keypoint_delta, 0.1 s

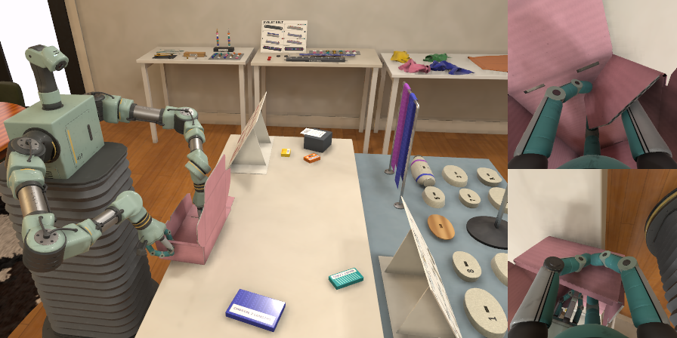R -305 902 1058, 40 91 13, -72 23 66, 7, tips 0 -8 144, 6 0 141, -17 11 145. L -186 926 1254, 12 99 -5, 99 -12 -5, 0, tips 0 5 146, 11 -2 145, -6 -4 145. Base. Camera 942, -1 48 87, 100 2 0

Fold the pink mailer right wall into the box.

R504500516488506475499504466t500509495i488496493m517489490 L499521502494502501494501501t500489494i486504494m511507493 B500500500
